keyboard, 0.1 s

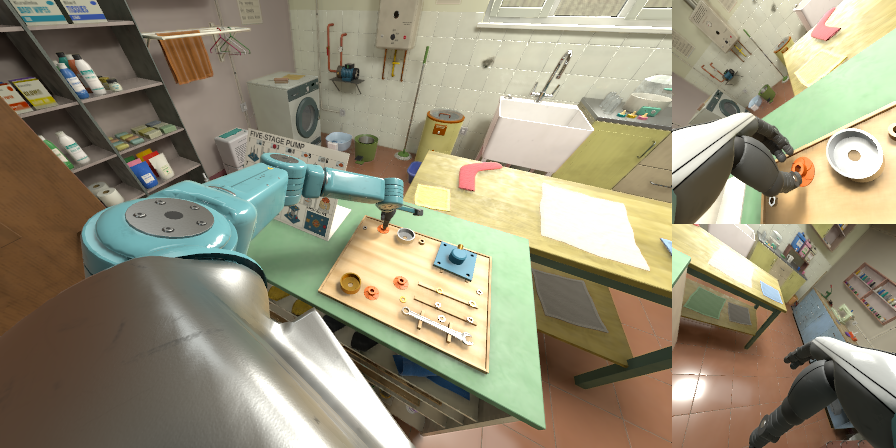R 535 316 -241, 0 100 0, 92 0 39, 96, tips 15 -12 123, 21 106 124, 4 106 125. L 174 548 569, 0 100 0, -18 0 -98, 25, tips 15 -27 124, 24 -67 125, 6 -67 126. Base. Head 53 45. Camera 1458, 0 70 71, 100 0 0

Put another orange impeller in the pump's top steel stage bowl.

L> f6
